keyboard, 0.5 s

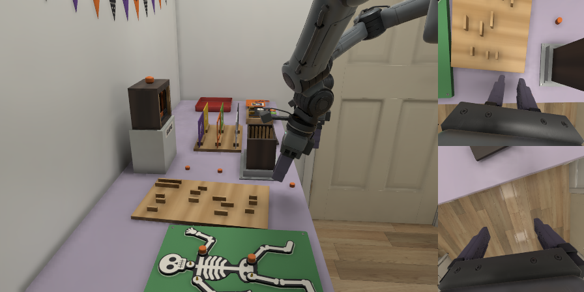R 345 419 1094, -1 100 -1, 19 1 98, 94. L 152 370 732, -30 95 8, 25 0 97, 28. Base. Camera 441, 0 37 93, 100 1 0

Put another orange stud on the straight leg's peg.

L> d42 f28 w51 e8
